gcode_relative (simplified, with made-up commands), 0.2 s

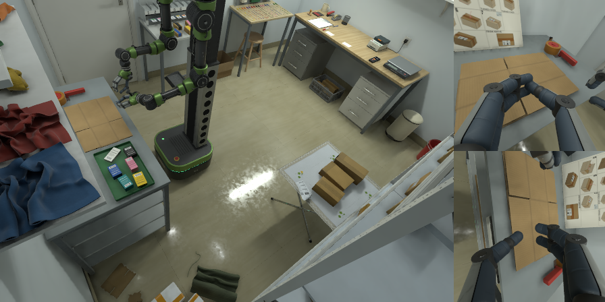R 461 -114 153, 63 34 -70, 74 0 67, 20, tips 0 -19 145, 12 18 146, -12 18 146. L 512 17 164, 79 -46 -40, -47 -88 8, 0, tips 0 1 143, 12 -3 145, -12 -3 145. Base. Camera 814 1329 1333, -46 -43 -77, -80 57 16

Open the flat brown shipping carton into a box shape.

T1 G91 G1 X3.5 Y1.0 Z-1.6 A0.0 B0.2 C0.0 S20.1
T2 G91 G1 X3.5 Y1.0 Z-1.9
T2 M100 (thumb) 0.0 7.6 4.5
T2 M100 (index) 0.0 -7.2 3.2
T2 M100 (middle) 0.0 -7.2 3.2
M100 (base) 1.6 0.5 -0.1
